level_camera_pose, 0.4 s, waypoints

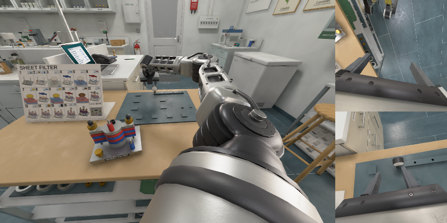R -117 293 718, -10 76 64, 99 0 15, 56. L -429 38 -113, 0 100 0, -47 0 -88, 110. Base. Head -62 36. Camera 1209, 0 59 81, 100 0 0
R471573430490576564599500515056 L393509222500600500453500412110 B500500500 E500500

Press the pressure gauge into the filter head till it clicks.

R475576443494576565600500508056
